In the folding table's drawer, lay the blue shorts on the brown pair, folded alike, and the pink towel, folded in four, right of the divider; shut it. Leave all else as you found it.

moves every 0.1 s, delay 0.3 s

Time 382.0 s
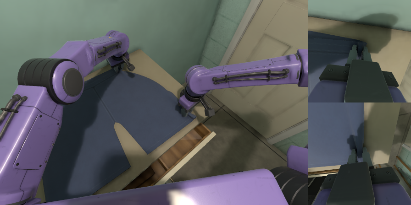C558 R534643327500600500576500565021e604551300 L452642391480594528581500559020e447559300 E492558

R497502497 L495502497
R496503497500500500494 L495503498500500500495
R496502497499500500494 L495503498500500500495
R497502497499500500495 L495503498500500500495
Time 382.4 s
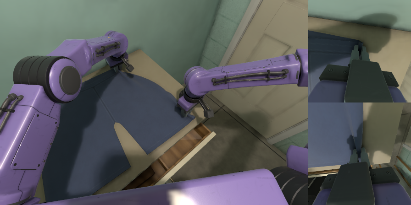C558 R533643326500600501576500565012e603550300 L451642390480594528581500559011e446557299 E492558

R498502498499500499495 L496503498499500500495
hold
hold
R500503499500500500500
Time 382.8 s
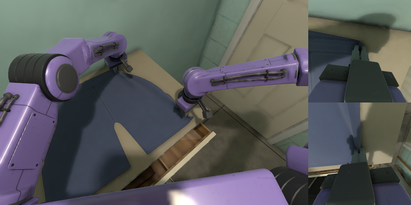C558 R532643325500600500576500565004e603550301 L450642389480594528581499559009e446555299 E492558

R500503499500500500490
hold
hold
R496493497499500500500 L497497499500500500500
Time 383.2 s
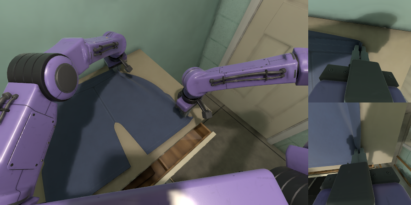C558 R532643325500600500576500565004e602550301 L450642389480594528581500559009e446555299 E492558

R492483494499500501500 L495491497
R488474492499500501500e500489496 L493486495501500499500
R487471490499500501500 L492483493501500498500
R485472488499501501500 L491483493502501498500e488477495
R484474488498501502500 L491485493501501498500
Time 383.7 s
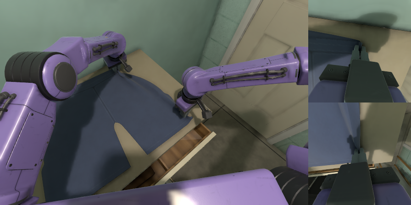C558 R530640323499600500576501564004e602547299 L449640388480594528581499558009e445551298 E492558

R482476487 L490487493502501498500
R482477487498500502500 L490487492501501498500
R481477486498500502500 L489486491502501497500
R480476485498501502500e491489500 L489486491502501497500
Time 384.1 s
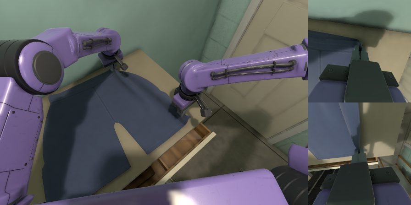C558 R525631320498600499577503564004e601543299 L446635386483594530582496558009e441544296 E492558

R478475485498501502500 L488486491502501497500
R478475484498501502500 L488486491502501498500
R477474484498501502500 L487485491502501498500
R477473483498501503500 L486485490502501497500
